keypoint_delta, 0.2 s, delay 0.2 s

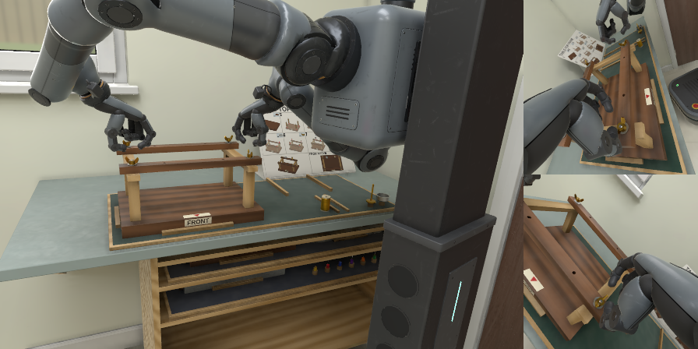R -21 213 965, -2 100 4, -66 -4 75, 14, tips 17 25 108, 26 68 110, 6 44 75, -13 40 66. L -300 213 851, 3 100 3, -66 4 -75, 13, tips 17 -26 108, 26 -67 109, 6 -43 74, -13 -41 66. Base. Camera 432, 1 29 96, 100 -4 0

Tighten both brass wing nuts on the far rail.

R500500500503501497497501503t499500500i499500500m500500500r500500500 L498493516498501522491498517t500500500i500500501m500499499r500500500 B500500500
